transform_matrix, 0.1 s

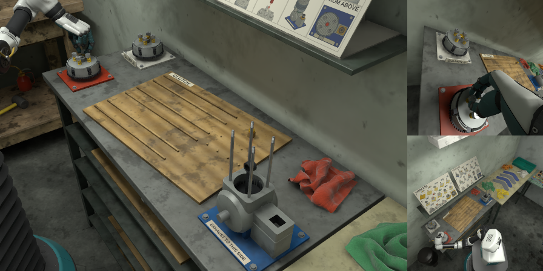R 530 -273 98, 0 1 -100, 7 -100 -1, 11, tips 14 33 124, 24 59 125, 6 59 125, -10 42 56, -22 42 51. Base. Camera -761 -871 759, 78 10 -61, 13 -99 0
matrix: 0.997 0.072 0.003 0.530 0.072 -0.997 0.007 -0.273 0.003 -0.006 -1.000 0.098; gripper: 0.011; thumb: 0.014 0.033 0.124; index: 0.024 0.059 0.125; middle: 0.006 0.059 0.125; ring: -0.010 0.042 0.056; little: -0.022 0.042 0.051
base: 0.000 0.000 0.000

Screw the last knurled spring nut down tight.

matrix: 0.958 0.287 0.008 0.530 0.287 -0.958 0.005 -0.273 0.009 -0.002 -1.000 0.102; gripper: 0.017; thumb: 0.013 0.031 0.124; index: 0.024 0.063 0.125; middle: 0.006 0.064 0.125; ring: -0.011 0.042 0.057; little: -0.021 0.042 0.051
